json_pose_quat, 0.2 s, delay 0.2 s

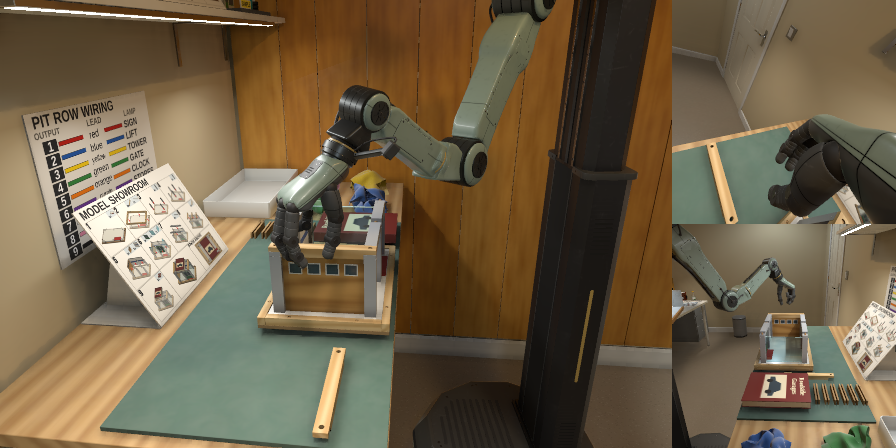R 527 481 238, -3 4 -100, 86 50 -1, 33, tips 19 30 149, 31 82 150, 8 82 150, -13 49 80. Base. Camera 431 1238 581, 7 -93 -36, -100 -6 -3
{"arm": {"position": [0.527, 0.481, 0.238], "rotation": [0.025, -0.499, -0.866, -0.010], "gripper": 0.033, "thumb": [0.019, 0.030, 0.149], "index": [0.031, 0.082, 0.150], "middle": [0.008, 0.082, 0.150], "ring": [-0.013, 0.049, 0.080]}, "base": [0.000, 0.000, 0.000]}

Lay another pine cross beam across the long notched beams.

{"arm": {"position": [0.513, 0.523, 0.181], "rotation": [0.012, -0.621, -0.784, -0.006], "middle": [0.008, 0.083, 0.150]}}
